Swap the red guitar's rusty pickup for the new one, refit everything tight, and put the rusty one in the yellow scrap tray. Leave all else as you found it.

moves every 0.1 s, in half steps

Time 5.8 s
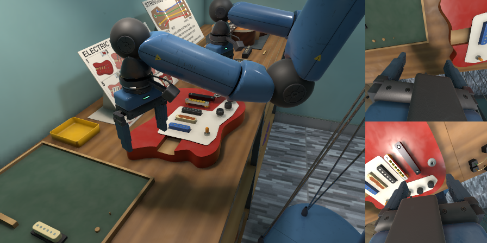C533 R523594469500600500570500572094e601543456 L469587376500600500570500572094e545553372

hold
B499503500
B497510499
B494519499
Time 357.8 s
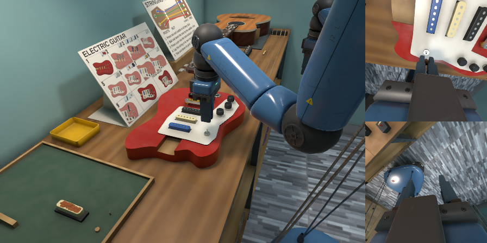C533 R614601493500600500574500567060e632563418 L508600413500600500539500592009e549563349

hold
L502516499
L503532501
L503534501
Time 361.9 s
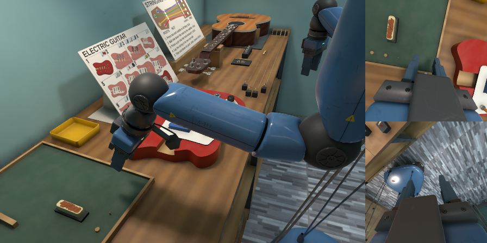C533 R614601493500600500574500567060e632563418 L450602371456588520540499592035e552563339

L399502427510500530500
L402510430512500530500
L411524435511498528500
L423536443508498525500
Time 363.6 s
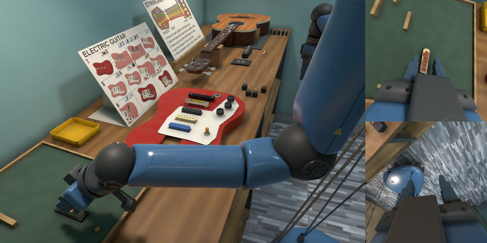C533 R614607493500600500574500567060e632570418 L425612352434570528539500592035e543569338

R500536500e500538500 Le500538500
R500536500e501538502 Le498538501
R502532499e500536500 L500500500e497534499
R502528499e500530500 Le497530499
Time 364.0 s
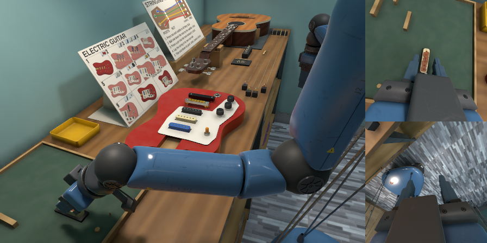C533 R614615493500600500574500567060e632578418 L425612352434570528539500592035e543577338

R500524500e500524500 Le497524499
R500516500e501516502 L500500500
R500508500
hold
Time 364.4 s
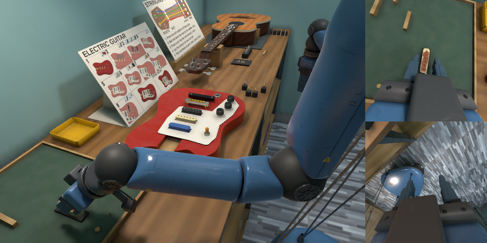C533 R614618493500600500574500567060e632582418 L425612352434570528539500592035e543581338

hold
hold
L498518501
L496534502500502500500
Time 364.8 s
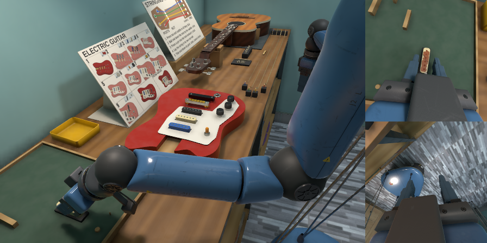C533 R614619493500600500574500567060e632581418 L424615352434570528539500592035e542580338

L498532501
L499524498
hold
L502504499
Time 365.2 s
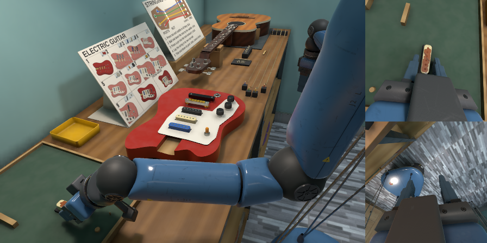C533 R614619493500600500574500567060e632581418 L424619352434570529540500592035e542580338

hold
L500500500500500500464
hold
hold
hold
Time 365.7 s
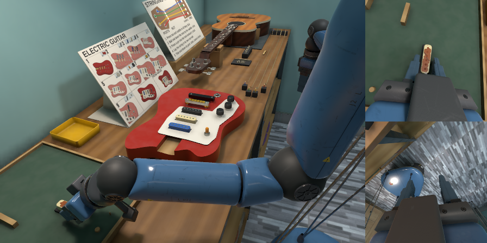C533 R614619493500600500574500567060e632581418 L424619352434570529540500592032e543580338

hold
hold
hold
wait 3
L500488500
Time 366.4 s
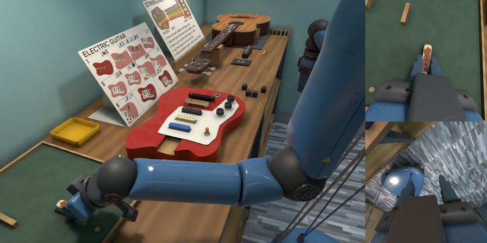C533 R614619493500600500574500567060e632581418 L424619352434570529540500592019e542580338

L499474503
L495460519
L488452539
L479460571500504500500
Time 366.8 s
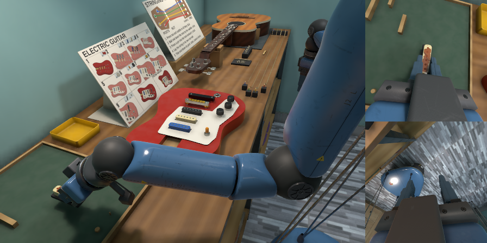C533 R614619493500600500574500567060e632581418 L422610359434570529540500592019e540580339

L471476598
L468488612501506502500
L467496615501508502500
L468498612500506500500
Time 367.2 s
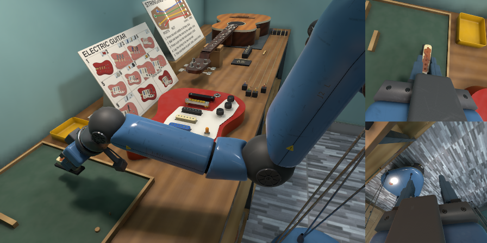C533 R614619493500600500574500567060e632581418 L415608383436570532544500590019e531578344

L468498612502506499500
L469498614502506499500
L467498615500506500500
L466498613500506500500
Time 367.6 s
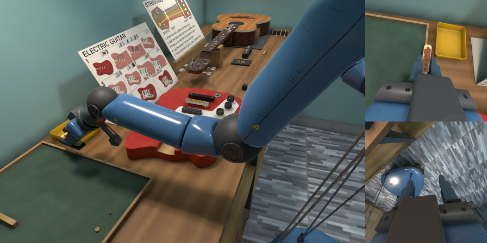C533 R614619493500600500574500567060e632581418 L407608409437570534548500588019e519572354

L468498611501508502500
L470500605501508502500
L474504595500506500500
L482512568
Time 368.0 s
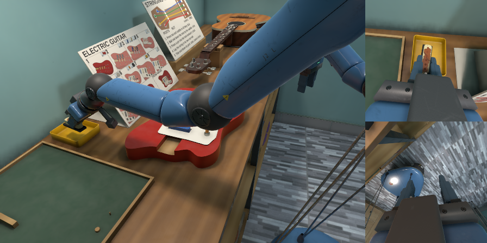C533 R614619493500600500574500567060e632581418 L402608429439570537552500585019e507561367

L489518537500502500500
L495514513
hold
hold
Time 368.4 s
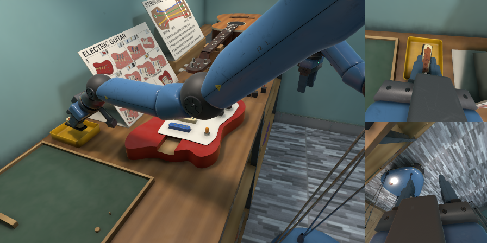C533 R614619493500600500574500567060e632581418 L400611434439570538553500585019e503557371

hold
L497518499
L496536500
L496536500
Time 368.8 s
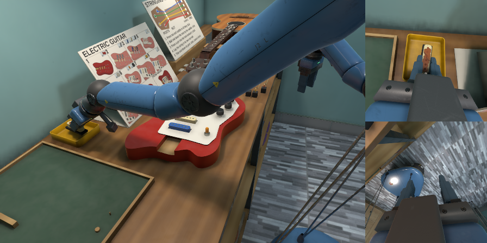C533 R614619493500600500574500567060e632581418 L400615434439570538553500585019e502556372

L497526499
L500520500
L504516498
L502508499
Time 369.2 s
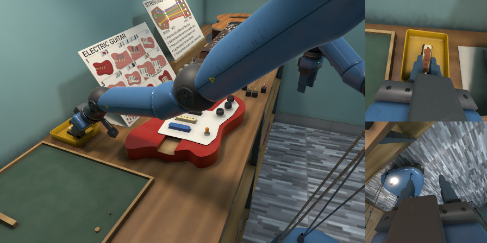C533 R614619493500600500574500567060e632581418 L399620434439569538553500585019e500553373

hold
hold
hold
L502504499500500500515
hold
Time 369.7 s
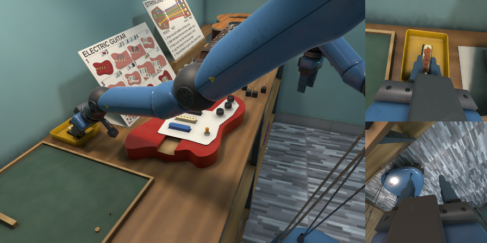C533 R614619493500600500574500567060e632581418 L399620434439569538553500585021e500553373

hold
hold
hold
hold
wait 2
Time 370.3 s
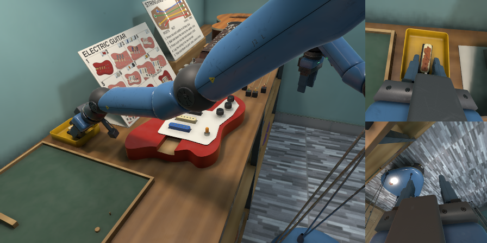C533 R614619493500600500574500567060e632581418 L400621434439569538553500585034e500553373

L498488501
L498474501
L500462500
L503450497500500500540
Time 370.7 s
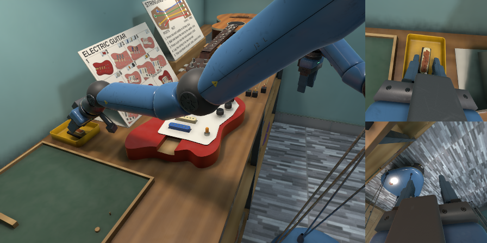C533 R614619493500600500574500567060e632581418 L399616435439569538553500585034e501555372

L510434483500500500540
L521426466500500500540
L538438439500500500540
L552458416500500500540
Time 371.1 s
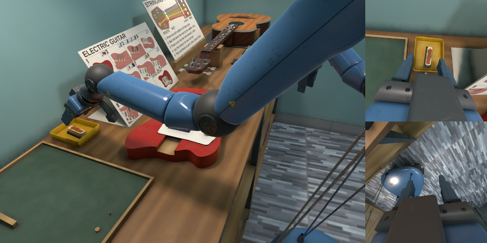C533 R614619493500600500574500567060e632581418 L406600424439570538553500585066e509564365

L557478407500500500535
L552492412
L541500431
L526502457
